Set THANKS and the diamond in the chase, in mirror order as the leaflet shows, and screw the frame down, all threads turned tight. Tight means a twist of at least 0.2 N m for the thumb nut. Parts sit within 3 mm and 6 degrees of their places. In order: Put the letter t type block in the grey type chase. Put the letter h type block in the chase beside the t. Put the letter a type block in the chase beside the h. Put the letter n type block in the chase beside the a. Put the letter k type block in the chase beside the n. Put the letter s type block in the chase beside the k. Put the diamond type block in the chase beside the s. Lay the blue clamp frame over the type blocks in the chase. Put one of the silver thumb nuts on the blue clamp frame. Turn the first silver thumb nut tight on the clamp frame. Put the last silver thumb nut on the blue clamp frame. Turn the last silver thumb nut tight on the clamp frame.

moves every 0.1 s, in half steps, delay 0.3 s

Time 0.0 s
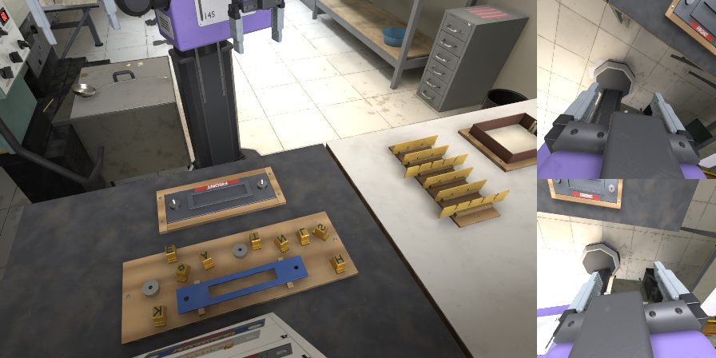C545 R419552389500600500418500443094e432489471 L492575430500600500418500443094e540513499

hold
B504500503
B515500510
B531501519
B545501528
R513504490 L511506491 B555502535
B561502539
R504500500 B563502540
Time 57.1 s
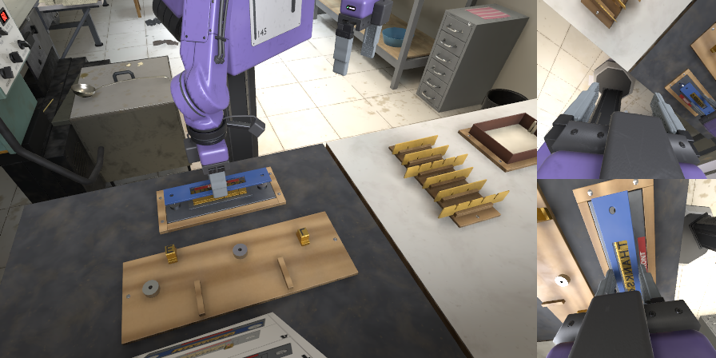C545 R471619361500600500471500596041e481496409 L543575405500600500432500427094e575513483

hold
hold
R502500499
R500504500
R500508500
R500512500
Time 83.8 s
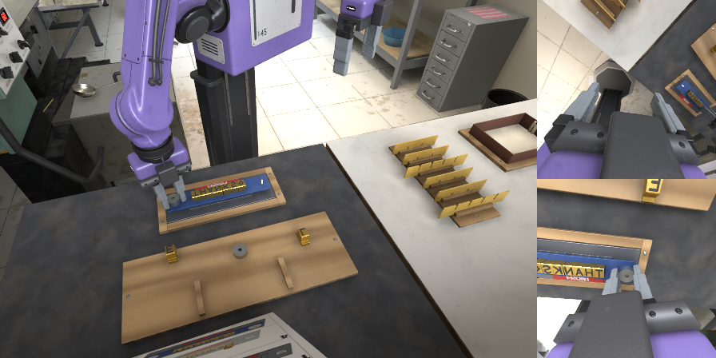C545 R449623354500600500407500464025e470498396 L543575405500600500432500427094e574513483

R500500500501658502500
R500500500501658502500e557530501
R499500498499658503500
R499500498499660503500
R500500500499660503500e542528503
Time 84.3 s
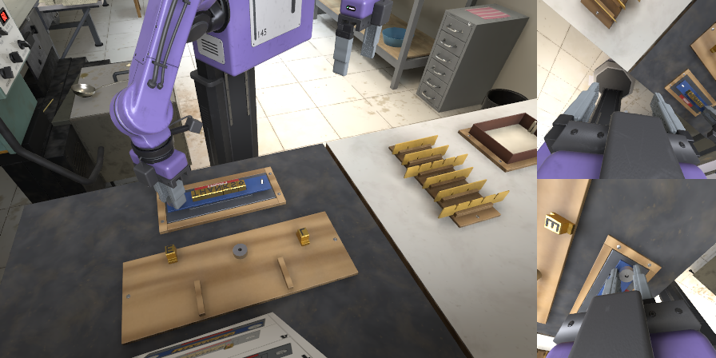C545 R449623354501600500427500569025e482504396 L543575405500600500432500427094e574513483

R500500500500660500500
R500500500500660500500e534526503
R500500500500658500500
R500500500500648500500
R500500500501628502500e522516501
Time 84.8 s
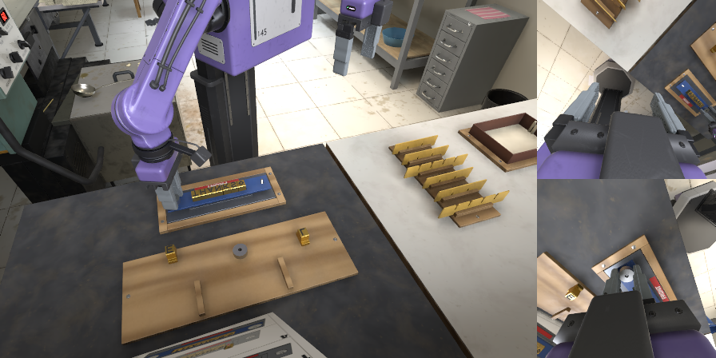C545 R449623354500600500530500595025e490509397 L543575405500600500432500427094e574513483

R500500500501588502500
hold
R500500500500518500500
hold
hold
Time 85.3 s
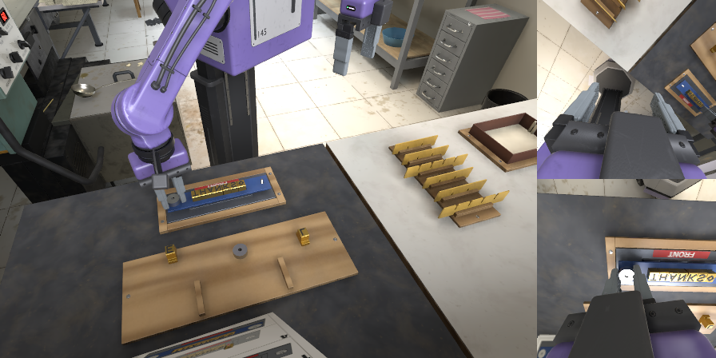C545 R449623354500600500590500544025e494512397 L543575405500600500432500427094e574513483

hold
R500500500500462500511
R500500500500422500500e491492501
R500500500500382500500
R500498500500360500500e484486500
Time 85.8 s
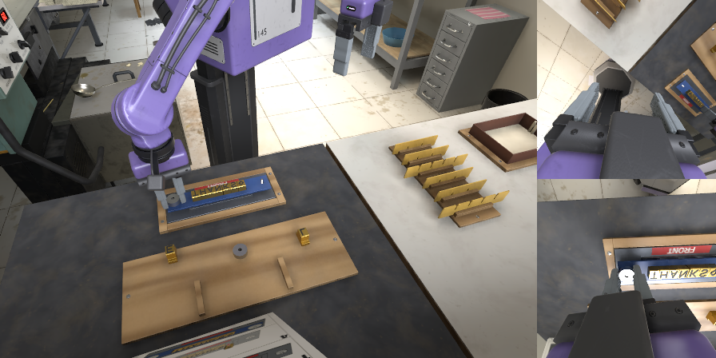C545 R449623354500600500589500545031e494512397 L543575405500600500432500427094e574513483

R500498500500348500500
R500498500500342500500e474480499
R500500500500340500500
R500500500500340500500e466478497
R499500503502340499500
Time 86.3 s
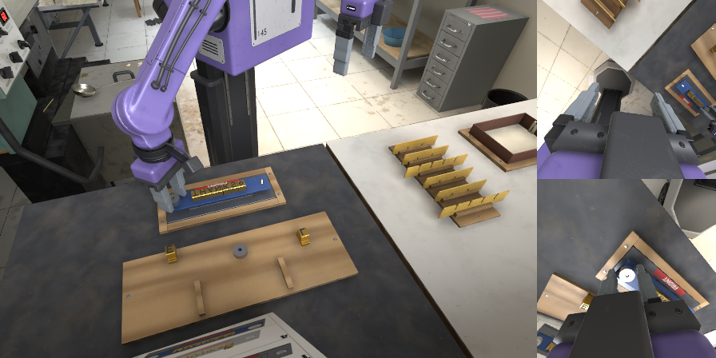C545 R449623354500600500516500599036e490508397 L543575405500600500432500427094e574513483

R499500503502340499500e460476496
R500500500500340500500
R500500500500340500500
R500500500500340500500e446476500
R500498500500340500500
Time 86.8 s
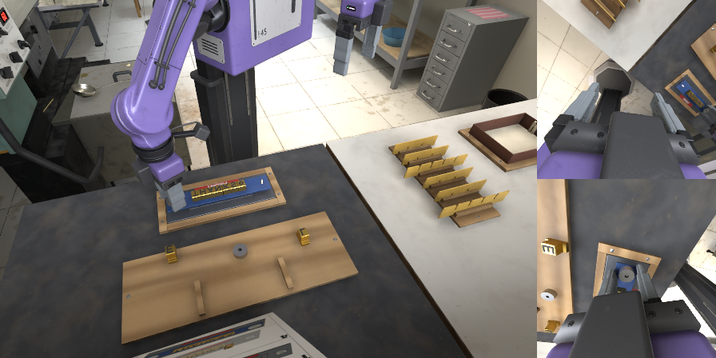C545 R448623354500600500418500557036e482503396 L543575405500600500432500427094e575513483

R500500500500340500500
R500500500500342500500
R500500500500342500500e436482499
R500498500500342500500
R502498499500340500500
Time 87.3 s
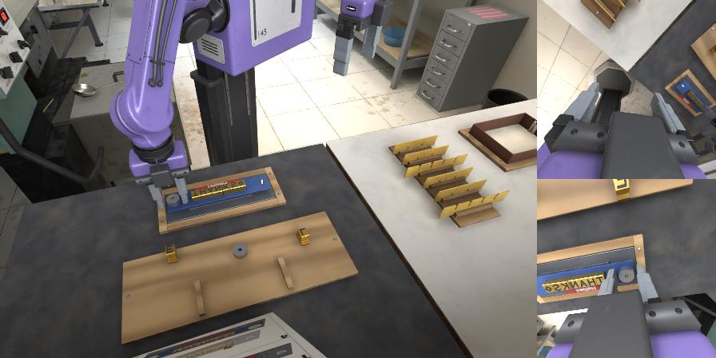C545 R448623354500600500413500451036e469498396 L543575405500600500432500427094e574513483

R503500501500342500500
R500500500500354500500
R500500500500372500500e450496502
R500500500500412500500
R500500500500460500483
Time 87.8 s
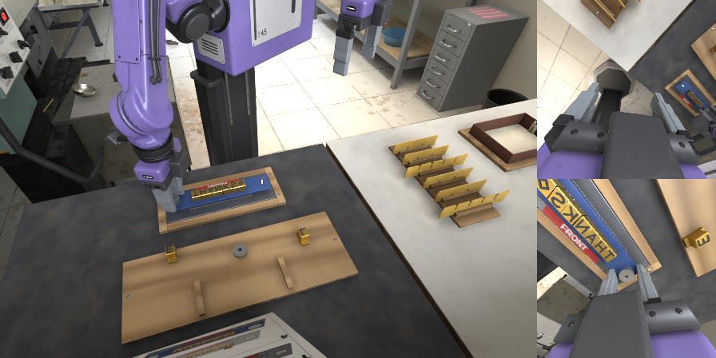C545 R449623354500600500505500400036e455496396 L543575405500600500432500427094e575513483

R500500500500522500500
R500500500500572500500
R500500500500616500500
R500500500500640500500
R500500500501654502492e574510499
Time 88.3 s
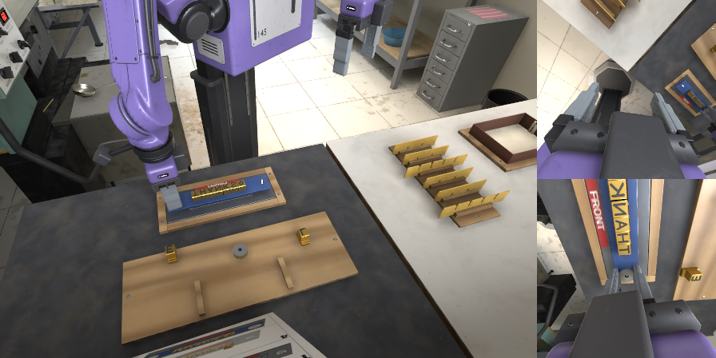C545 R449623354500600500528500404025e453496396 L543575405500600500432500427094e574513483

R500500500501658502500
R500500500501658502504
R500500500501658502500
R500500500501658502500e575522501
R500500500501660502500
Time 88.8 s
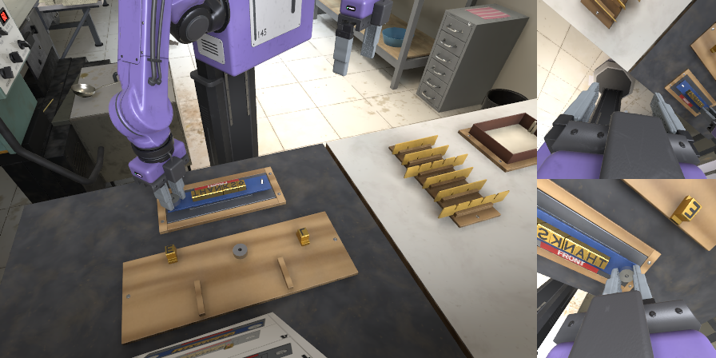C545 R449623354501600500431500427024e465497396 L543575405500600500432500427094e574513483

R500500500501660502500
R500500500501660502500e564528501
R500500500500658500500
R500500500500658500500e555530502
R500500500501660502500
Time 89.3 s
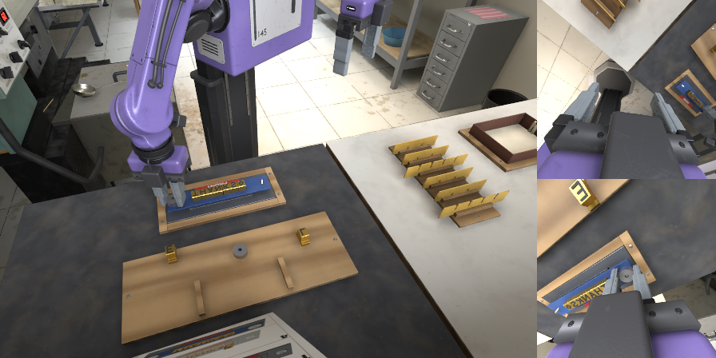C545 R449623354500600500405500531024e479502396 L543575405500600500432500427094e574513483

R500500500501660502500
R500500500501660502500
R500500500501660502500e536524502
R500500500501660502500
R500500500501658502500e532524502
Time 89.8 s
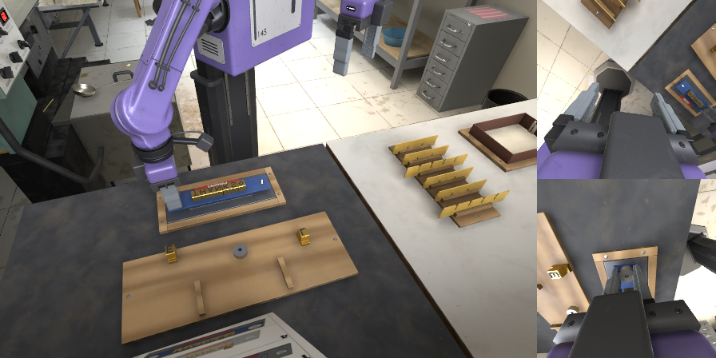C545 R449623354500600500486500599024e488507397 L543575405500600500432500427094e574513483

R500500500501646502500
R500500500500628500500
R500500500500588500500e513512502
hold
R500500500500518500500
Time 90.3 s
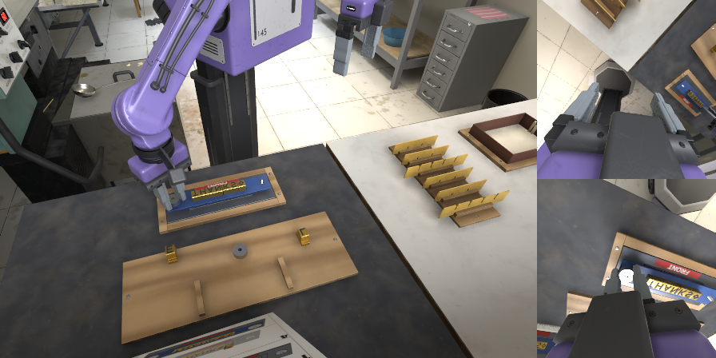C545 R449623354500600500580500561024e493511397 L543575405500600500432500427094e574513483

hold
hold
hold
R500500500500466500512
R500500500500428500500
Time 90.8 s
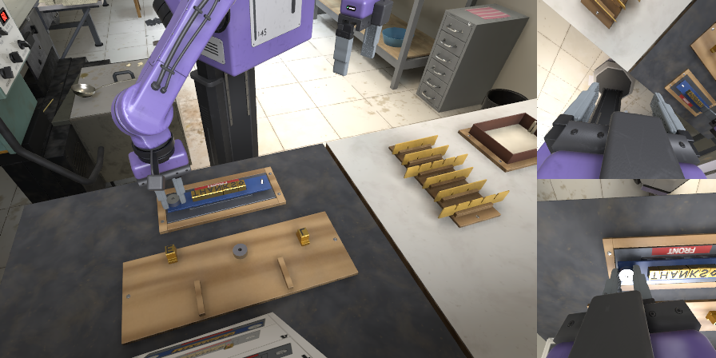C545 R449623354500600500591500542024e494512397 L543575405500600500432500427094e574513483

R500500500500390500500e487488498
R500498500500368500500
R498498501500356500500e483486499
R501500502500352500500
R500500500500352500500
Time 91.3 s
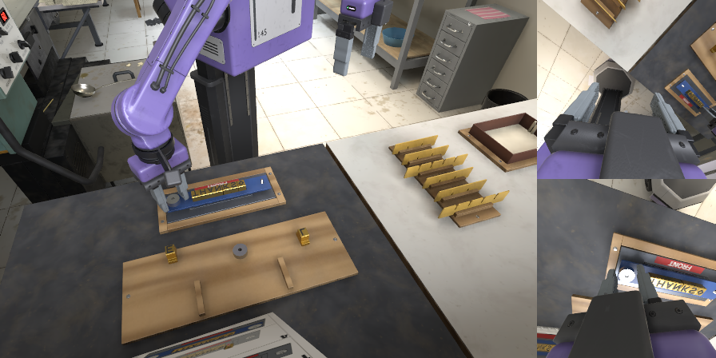C545 R449623354500600500560500580036e492511397 L543575405500600500432500427094e574513483

R500500500500352500500e473480498
R500498500500352500500
R500500500500350500500
R501500502500350500500e462478499
R500500500500350500500
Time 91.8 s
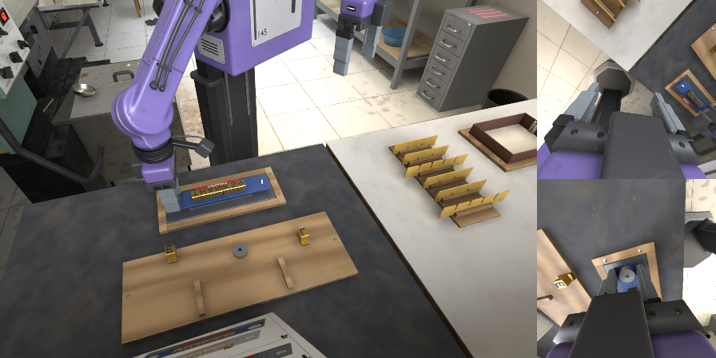C545 R448623354500600500461500592036e487507396 L543575405500600500432500427094e574513483

R500500500500352500500
R500500500500354500500e452476499
R500500500500364500500
R500500500500380500500
R500500500500418500500
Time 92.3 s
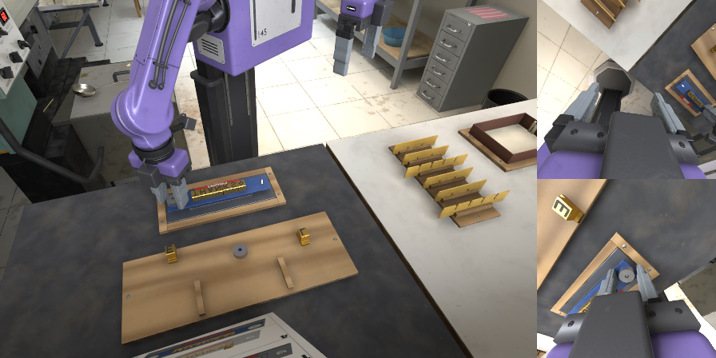C545 R449623354500600500401500512036e478502396 L543575405500600500432500427094e574513483

R500498500500462500483
R500498500500520500500
R501498502500568500500
R500500500500610500500e550520502
R500500500500634500500
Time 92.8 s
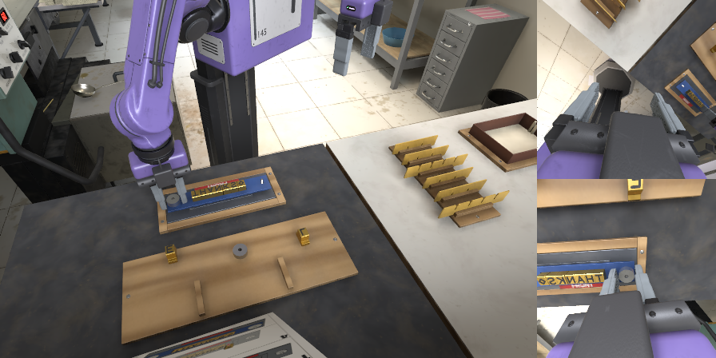C545 R449623354500600500408500461025e472499396 L543575405500600500432500427094e574513483

R500500500501646502493
R500500500501650502500
R500500500501640502504e548524501
R500500500501628502500
R500500500501610502500
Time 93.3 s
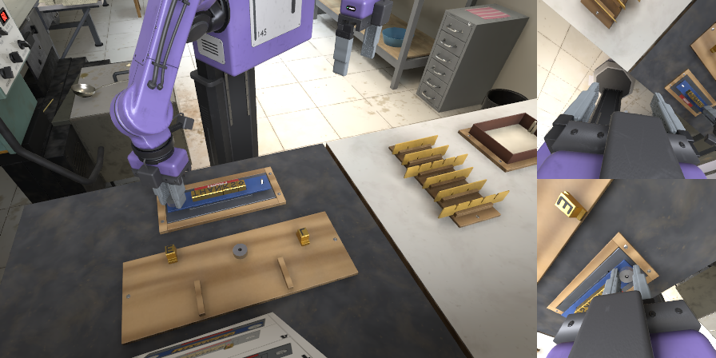C545 R449623354500600500412500547024e481504396 L543575405500600500432500427094e574513483

R500500500500596500500e529518501
R500500500500588500500
R500500500500584500500
R500500500500584500500
R500500500500582500500
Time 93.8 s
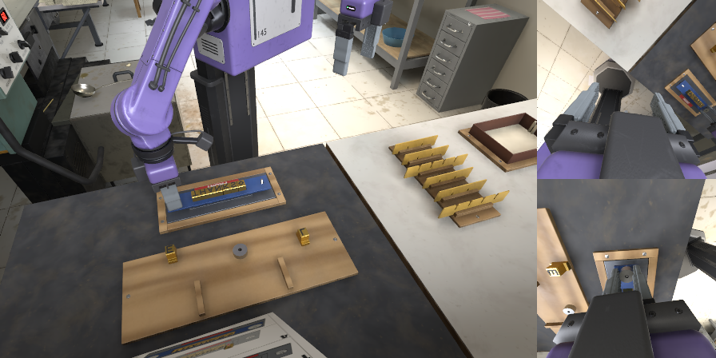C545 R448623354500600500471500596024e488507396 L543575405500600500432500427094e574513483

R500500500500582500500e518512503
R500500500500582500500
R500500500500584500500
R500500500500584500500
R500500500500584500500e514512501
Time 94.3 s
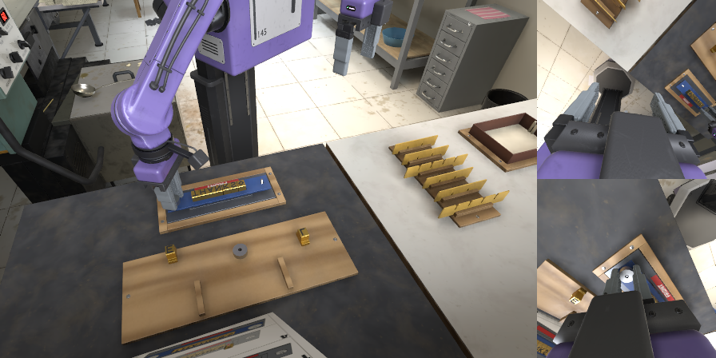C545 R448623354500600500528500596024e491510397 L543575405500600500432500427094e574513483

R500500500500582500500
R500500500500568500500
R500500500500482500500
R500500500500460500490
hold
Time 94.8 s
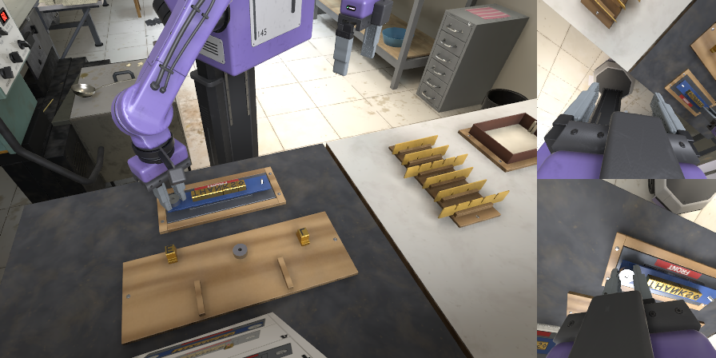C545 R449623354500600500575500566026e493511397 L543575405500600500432500427094e574513483

hold
hold
R500500500500496500514
R498498501
R498486501
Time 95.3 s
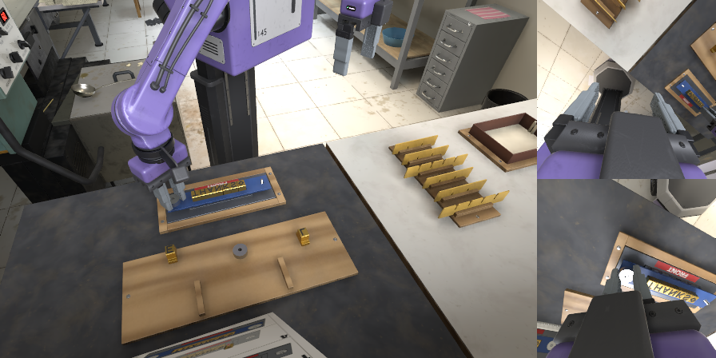C545 R449623354500600500563500578024e492510397 L543575405500600500432500427094e574513483

R500472500500496500500
R510462494500482500500e511490526
R521462485500462500500
R539468472501426502500
R556476457500392500500e505494516
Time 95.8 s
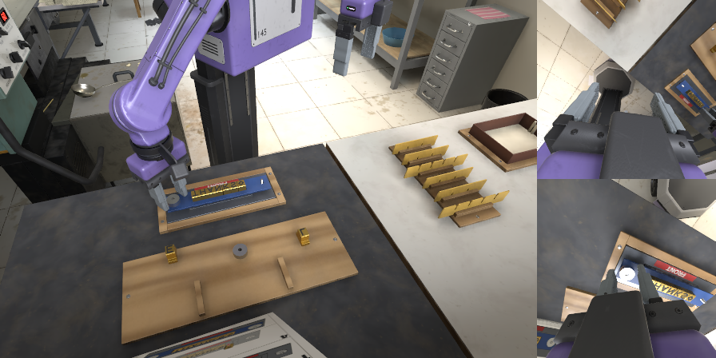C545 R449620354500600500560500580038e492509399 L543575405500600500432500427094e574513483

R568484447500368500500
R572488442500356500500
R575492443500354500500e493500492
R575496443500352500500e492502486
R577500442500352500500e490504480
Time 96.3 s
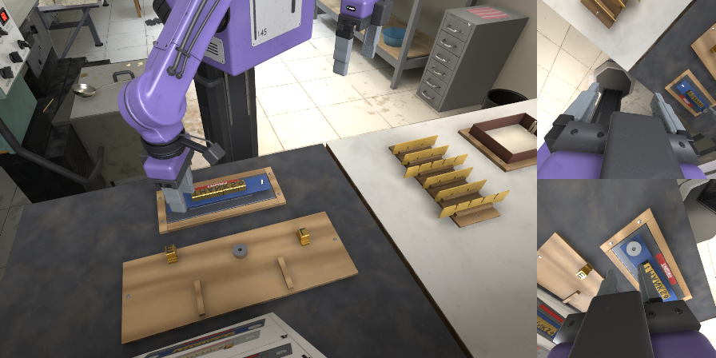C545 R459615346500600500493500600038e493508402 L543575405500600500432500427094e574513483

R577504442500352500500e486506473
R575506443500354500500e484510470
R572510445499358498500e485514467
R563512453499378498500
R552514462499402498500
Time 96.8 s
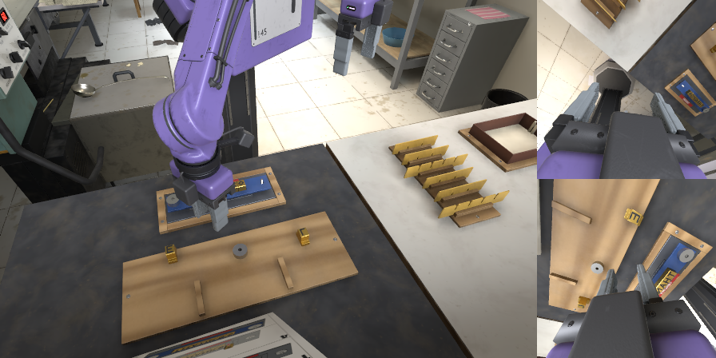C545 R475615334499600500410499544038e491509398 L543575405500600500432500427094e575513483

R532516476500436500500
R518514487500464500500
hold
hold
R500500500
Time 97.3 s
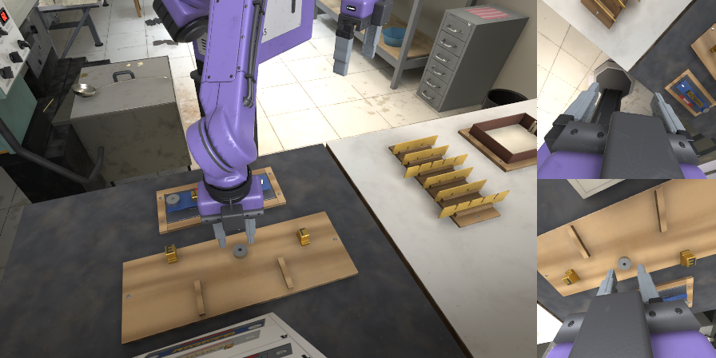C545 R484618326500600500402500480038e489512393 L543575405500600500432500427094e574513483

R500500500
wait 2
R502510499
R501520497
R502532499
R500538500
R500536500
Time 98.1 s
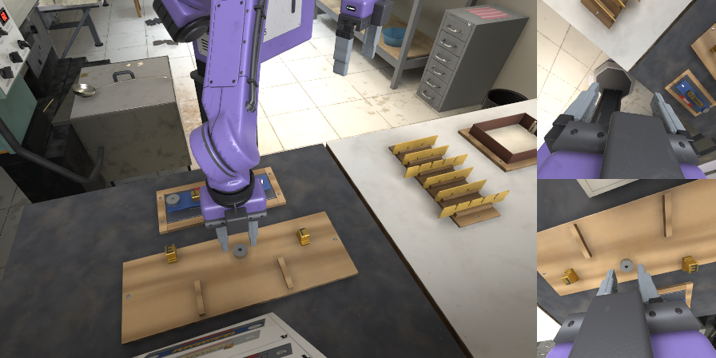C545 R485619326500600500402500479038e489513392 L543575405500600500432500427094e574513483

R500530500
R500518500
R500508500499500498482
hold
hold
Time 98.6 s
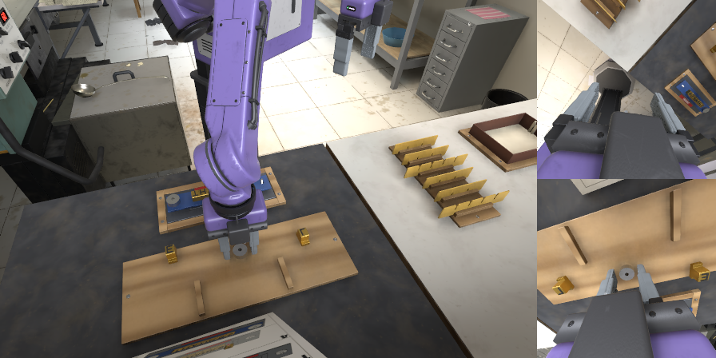C545 R485626326500600500402500479038e490516389 L543575405500600500432500427094e574513483

hold
R500498500500500500493
R500490500
R500478500
R500460500
R499448503500496500500
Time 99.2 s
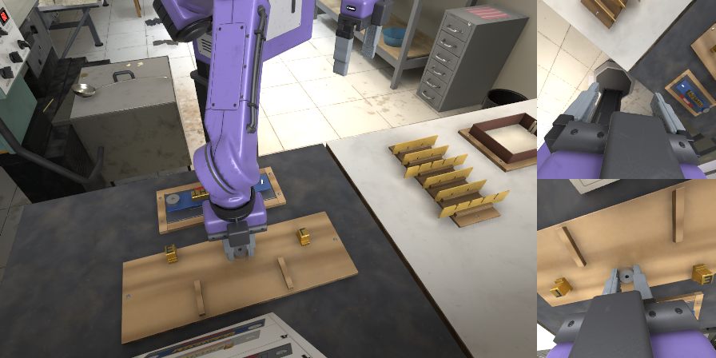C545 R485627326500600500402500479025e489516388 L543575405500600500432500427094e574513483

R502452511500482500500e498474527
R506462525500460500500
R512474547501424502500
R516482565501392502500
R517486578500368500500
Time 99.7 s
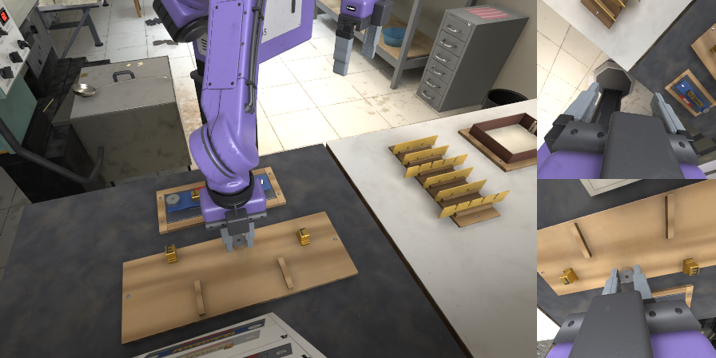C545 R485618327501600500404500471025e488511393 L543575405500600500432500427094e574513483

R518490587500358500500e461448540
R519494589500354500500e457452538
R519498589500352500500e455456534
R519500589501352502500
R519502589500352500500
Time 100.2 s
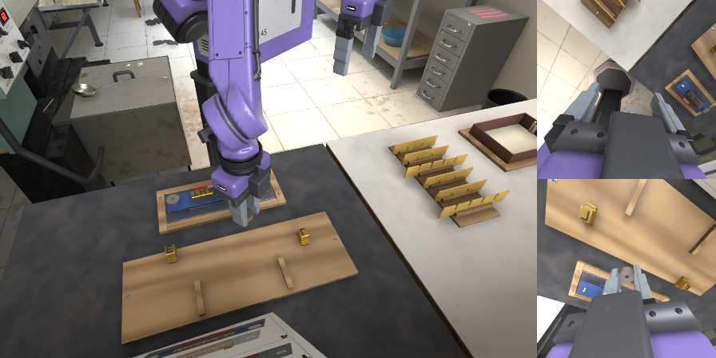C545 R488615342500600499460500408025e482501401 L543575405500600500432500427094e574513483

R520504586500352500500
R519508585502358499500
R517510574500376500500
R514514557500402500500
R509516539500436500500e491500496
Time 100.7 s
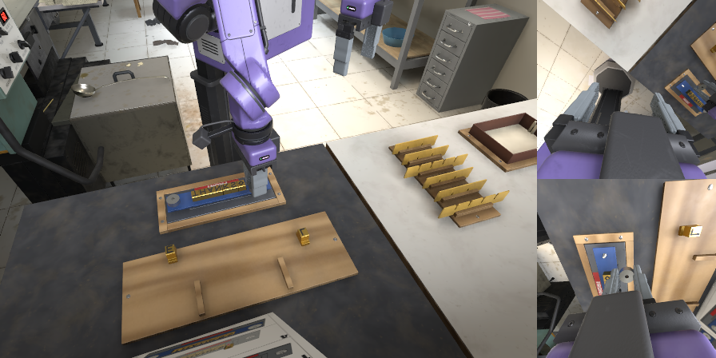C545 R492616360500600500559500419025e471494406 L543575405500600500432500427094e574513483

R505518520500464500500
hold
hold
hold
hold
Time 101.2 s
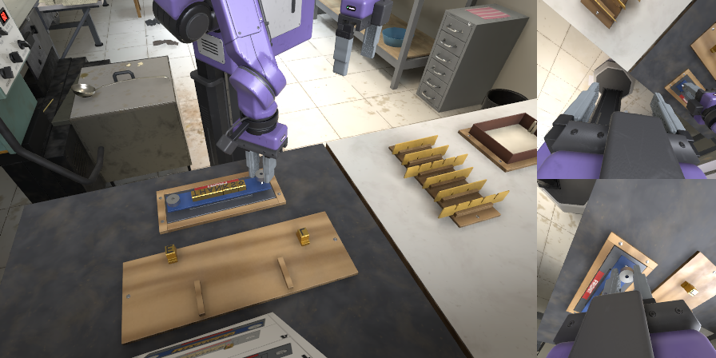C545 R494619368500600500589500455025e468493405 L543575405500600500432500427094e574513483

R501500502
R501504502
R499506503
R499508503
R498510501
R500510500
R500510500
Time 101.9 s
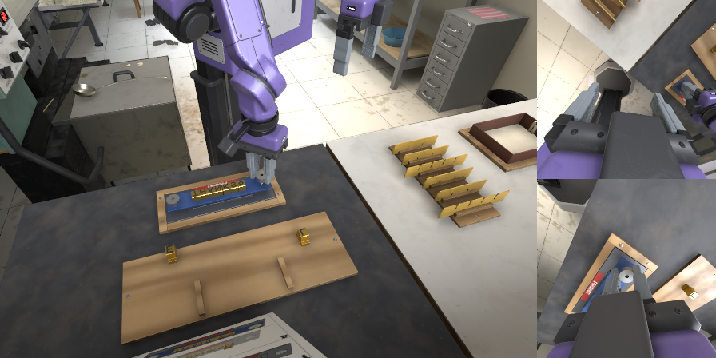C545 R494620368500600500590500455025e469494404 L543575405500600500432500427094e574513483

hold
R500504500
R500502500500500500504
R500500500
hold
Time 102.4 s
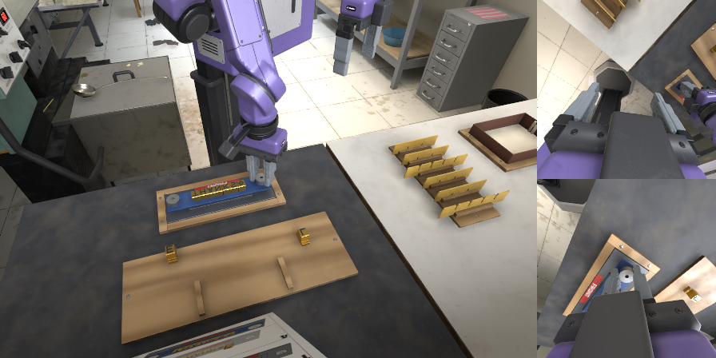C545 R494622368500600500590500456025e470495403 L543575405500600500432500427094e574513483

hold
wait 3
R500500500500538500492
R500500500500576500500
R500500500500618500500
R502500499501640502500
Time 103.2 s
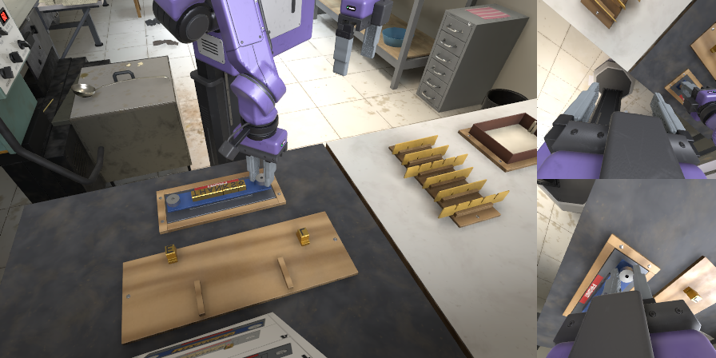C545 R494622368500600500589500455025e470495403 L543575405500600500432500427094e574513483

R500500500501654502500e561508538
R500500500500658500500
R500500500500658500500
R500500500500658500504e560518541
R500500500500658500500
